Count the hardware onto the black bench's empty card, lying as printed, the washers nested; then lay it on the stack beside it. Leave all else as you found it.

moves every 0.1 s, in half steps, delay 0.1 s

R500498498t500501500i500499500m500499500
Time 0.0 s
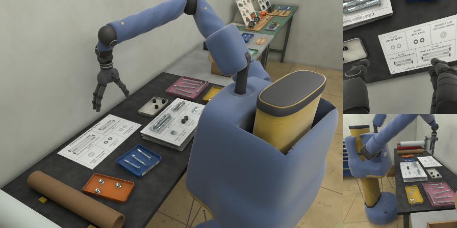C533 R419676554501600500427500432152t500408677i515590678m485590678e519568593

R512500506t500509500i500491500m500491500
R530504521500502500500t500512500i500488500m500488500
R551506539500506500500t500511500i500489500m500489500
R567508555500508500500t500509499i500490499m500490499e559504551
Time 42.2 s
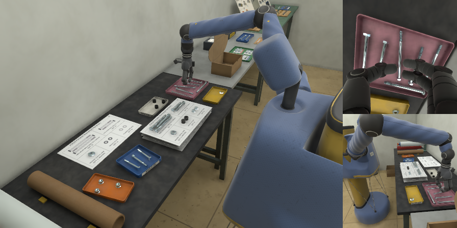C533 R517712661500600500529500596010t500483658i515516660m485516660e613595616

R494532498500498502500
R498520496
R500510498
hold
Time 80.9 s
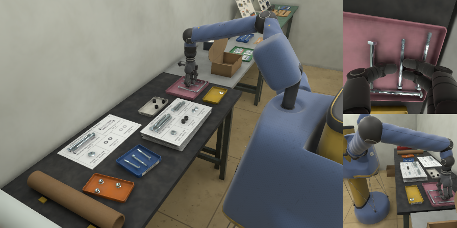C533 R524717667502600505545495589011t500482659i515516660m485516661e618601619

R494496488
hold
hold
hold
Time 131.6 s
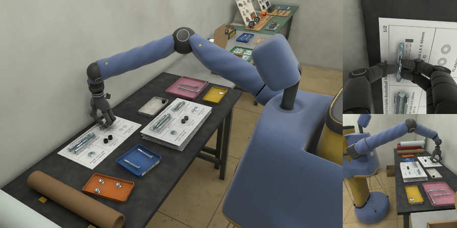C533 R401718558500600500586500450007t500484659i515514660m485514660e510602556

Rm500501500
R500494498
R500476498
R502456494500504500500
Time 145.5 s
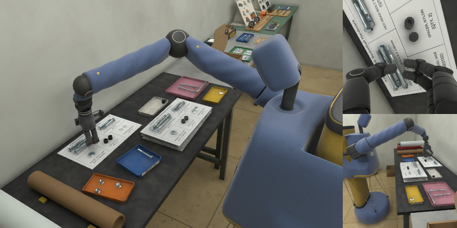C533 R391711513490598517549519415012t500482658i515516660m485517660e499601532

R479502440500518500500
R485502456498514500500
R491500470500510500500
R498498488
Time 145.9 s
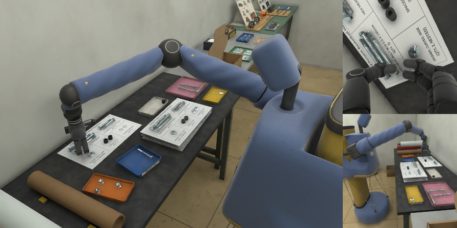C533 R386711502493598517538519409012t500482658i515516660m485517660e494605521

R502498496500500500500
R502496502
hold
hold
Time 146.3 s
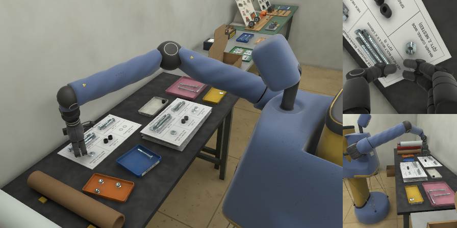C533 R386712501493598517537519409012t500482658i515516660m485517660e494605521

hold
R504496502
hold
hold
hold
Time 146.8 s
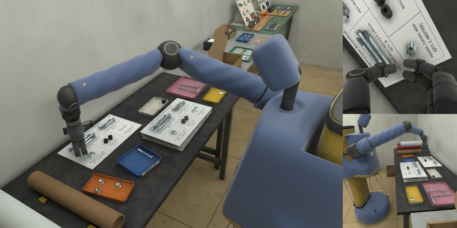C533 R386711501493598517537519409012t500482658i515516660m485517660e494605521

R502512502500508500500
R502524504500514500500
R502528502500514500500
R502520500500512500500
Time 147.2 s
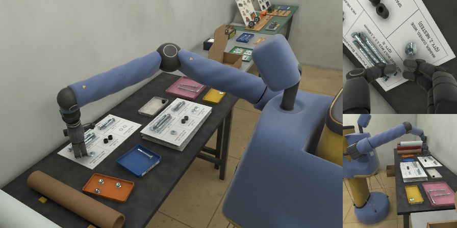C533 R386716502494598518530519407012t500482658i515516660m485517660e493609521

R504508500
R508500500
R510498502
R510498502
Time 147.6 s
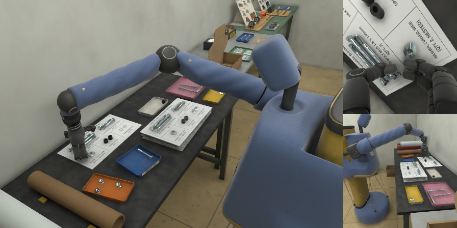C533 R387717502495598518528519406012t500482658i515516660m485517660e493609522

R508498502
R506496500
hold
R504498500
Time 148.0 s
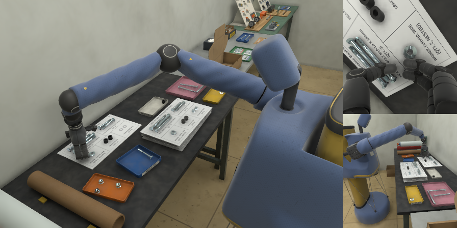C533 R388717502495598518528519406012t500482658i515516660m485517660e493609523

hold
hold
hold
R502476498t500499500i500502500m500501500e504478484
R506454494500498500500t500498500m500502500e510456478
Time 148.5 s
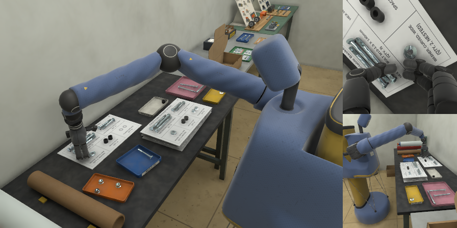C533 R388717503495598518528519406012t500482658i515516660m485517660e494607523

R520440476498490500500e518446490
R537444459496482498500
R553458441494478496500
R561476427492476494500
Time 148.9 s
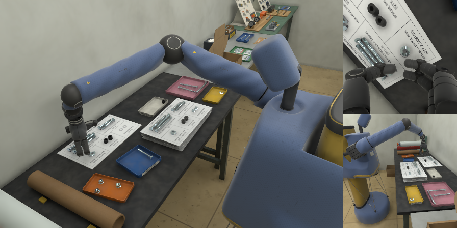C533 R392707498494598517534518408016t500480658i515518660m485519660e498597522

R565488421492476494500
R568494419492476494500
R568496419492476494500e512482510
R568496419492474494500
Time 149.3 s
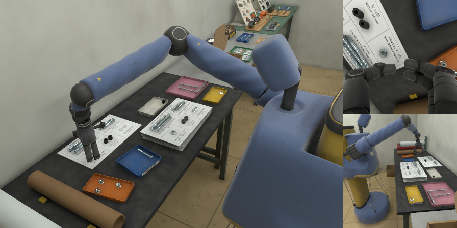C533 R407704480495599510552511416016t500480658i515518660m485519660e502590527

R568494417494474494500
R568496417492474494500
R563496421492476494500
R559496429492478496500
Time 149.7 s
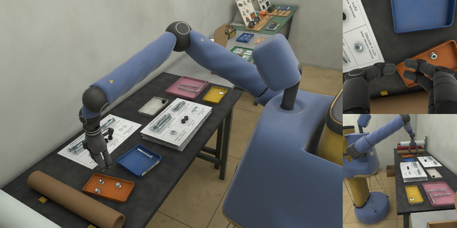C533 R421703463497600505568506427016t500480658i515518660m485519660e504587527

R553496437494482496500
R545496447494484496500e500498494
R535498457496486496500
R527498466496490496500
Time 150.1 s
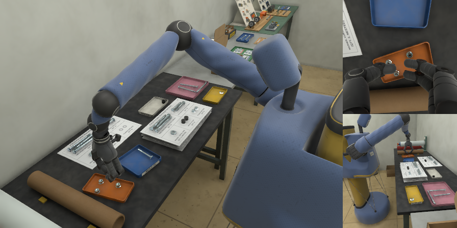C533 R431703450499600501577502436016t500480658i515518660m485519660e505586525

R516496480
hold
hold
hold
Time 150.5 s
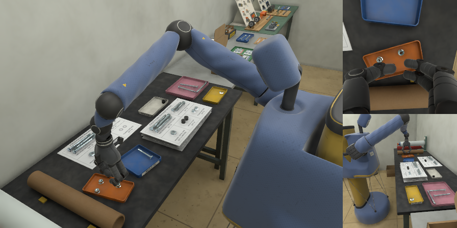C533 R434703447500600500579500438016t500480658i515518660m485519660e504586525

hold
hold
R500500498
hold
hold
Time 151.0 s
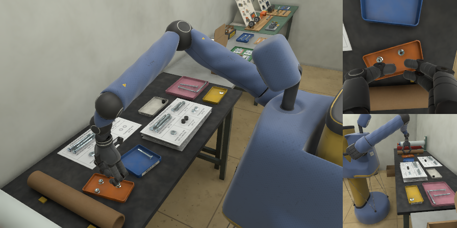C533 R434703447500600500579500438016t500480658i515518660m485519660e504586525

hold
R512516510
R520534522
R520548522
R514550516
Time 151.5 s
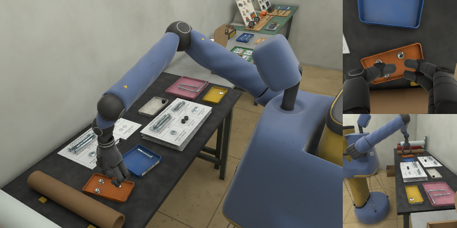C533 R436708450500600500579500438016t500480658i515518660m485519660e504590530

R510542506
R504530502
R502514498
R502504498
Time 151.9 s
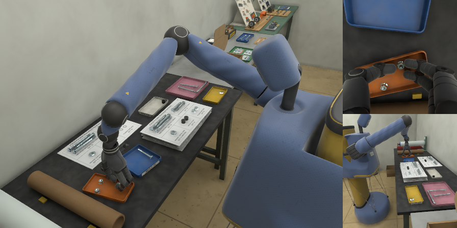C533 R437717451500600500579500438016t500480658i515518660m485519660e502594531

hold
hold
Rt500505500i500496500m500495499
Ri500495500
Rt500505500m500495500
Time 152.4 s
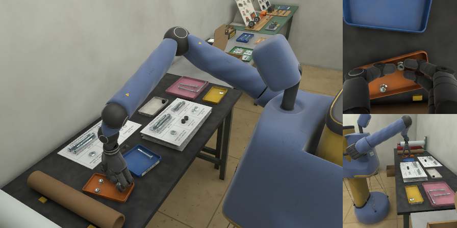C533 R437717451500600500579500439012t500482658i515517660m485517660e502594531

Rt500504500i500495500m500495500
Ri500495500m500496500
Rt500503500i500495500m500495500
Rt500499500i500501500m500495500
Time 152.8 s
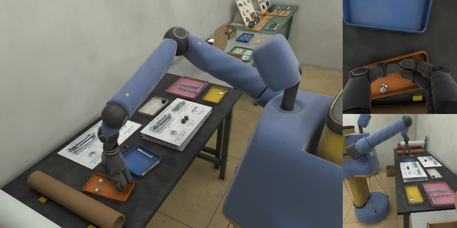C533 R437717451500600500579500438003t500486659i515512660m485512660e502594531

Ri500499500m500498500
Rt500502499i500498499m500499499
Rt500503498i500497498m500499498
hold
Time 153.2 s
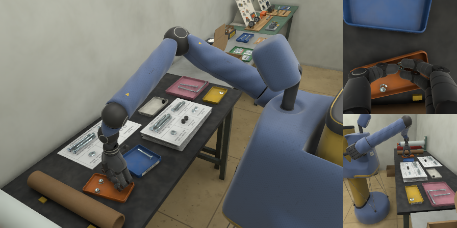C533 R437717451500600500579500438003t500486659i515511661m485510660e502594531

Rt500503498i500496498m500498498
hold
hold
R502476500
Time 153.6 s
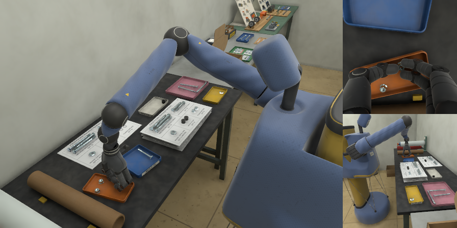C533 R437717451500600500579500438002t500486658i515511660m485511660e502594531

R500454506t500503499e516470504
R497444532m500497498
R495450562
R490468590
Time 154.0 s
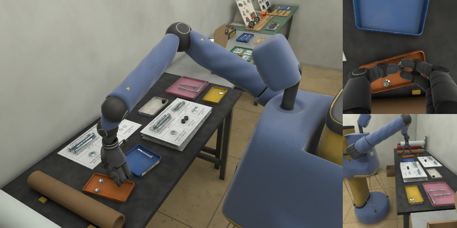C533 R437708455500600500579500438002t500486658i515511660m485511660e507588535

R488484602
R486496606
R488500606t500504498i500495497m500496498e531498557
R488502606e531498553
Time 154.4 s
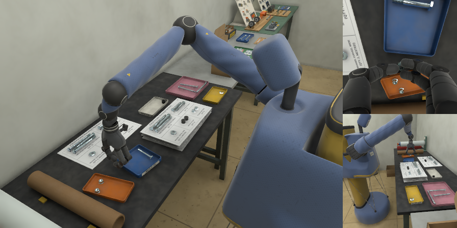C533 R434706474500600499579500439002t500486658i515511660m485511660e512587545

R488500606
R486500604
R486502606
R486502604
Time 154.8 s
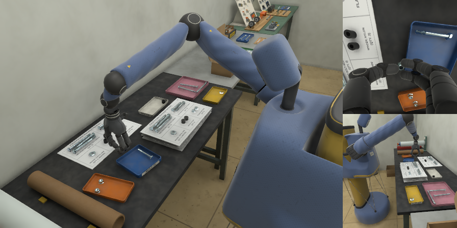C533 R432706497500600499579499438002t500486658i515511660m485511660e518587556

R488502606502500502500
R488500606e523502534
R488500604e521502528
R486500598e516506524
